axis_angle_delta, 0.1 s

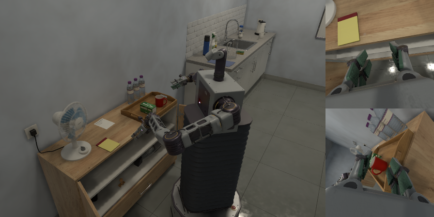R 133 -798 940, 94 31 -17, -9 -26 -96, 50. L 546 -133 878, 48 -36 -80, -61 -80 0, 60. Camera 597 1274 1940, -15 -85 -51, -99 17 0

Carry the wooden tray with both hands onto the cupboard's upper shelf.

right position: 0.1 -0.1 -1.9; rotation: 0.98 -0.10 -0.16 3.1
left position: -2.5 -4.6 0.7; rotation: -0.43 -0.41 -0.81 3.7
